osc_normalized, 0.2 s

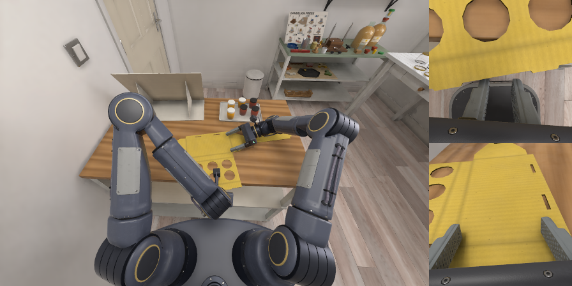R 535 -81 16, -15 90 -40, 99 16 0, 94. L 268 -13 -11, 40 -4 -92, -10 -99 0, 25. Base. Head 0 52. Camera 46 0 630, 61 0 -79, 0 -100 0

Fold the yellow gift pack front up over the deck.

[0.000, 0.000, 0.000, 0.000, 0.000, 0.000, -0.70, 0.001, -0.002, -0.002, 0.000, 0.000, 0.000, 0.54, 0.000, 0.000, 0.000, 0.000, 0.000]
